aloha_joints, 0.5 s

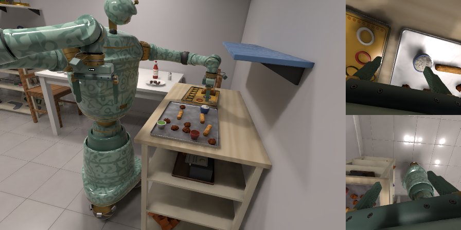R joints 133 77 -98 131 -116 128 -116, 363 -326 220, 0 0 -100, -82 -58 1, 110. L joints 90 55 -74 93 -137 118 16, 544 333 91, -1 0 -100, 33 -94 -1, 101. Torso joints 236. Base. Camera 852 -699 460, -42 80 -44, 86 50 8
[1.566, 0.956, -1.299, 1.617, -2.387, 2.058, 0.279, 0.92, 2.325, 1.352, -1.710, 2.293, -2.023, 2.235, -2.018, 1.00, 0.236, 0.000, 0.000, 0.000]

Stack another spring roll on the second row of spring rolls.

[1.595, 0.634, -1.321, 1.490, -2.449, 2.089, 0.490, 0.92, 2.325, 1.353, -1.710, 2.293, -2.022, 2.234, -2.018, 1.00, 0.236, 0.000, 0.000, 0.000]
